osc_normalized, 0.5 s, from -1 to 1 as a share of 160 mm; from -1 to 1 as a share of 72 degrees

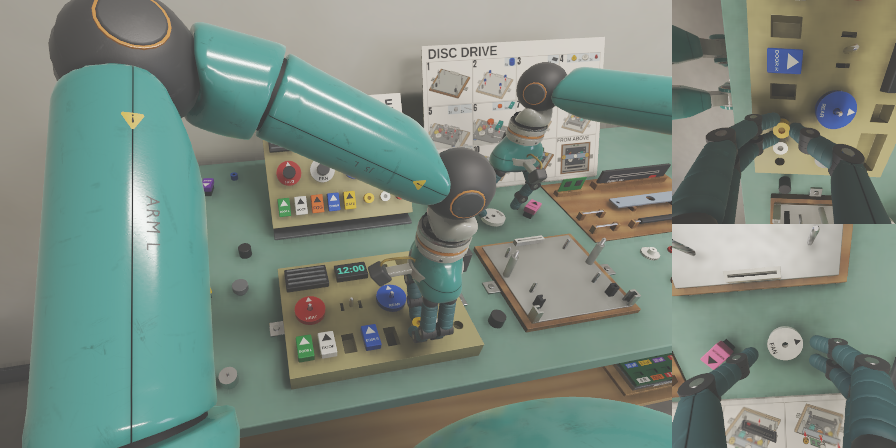R 585 -281 844, 0 0 -100, 3 100 0, 56, tips 0 -37 146, 12 36 146, -12 36 146. L 356 -30 855, 0 1 -100, 100 -1 0, 8, tips 0 13 145, 12 -12 146, -12 -12 146. Base. Camera 69 153 1319, 73 -16 -67, -20 -98 1

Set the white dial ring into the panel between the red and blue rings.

[0.000, 0.000, -0.078, 0.007, 0.000, 0.000, 0.12, 0.000, 0.010, 0.000, 0.000, -0.007, 0.000, 0.000, -0.007, 0.000, 0.002, 0.000, -0.035, 0.000, 0.000, 0.000, 1.00, 0.000, 0.000, 0.000, 0.000, 0.000, 0.000, 0.000, 0.000, 0.000, 0.000, 0.000, 0.000]
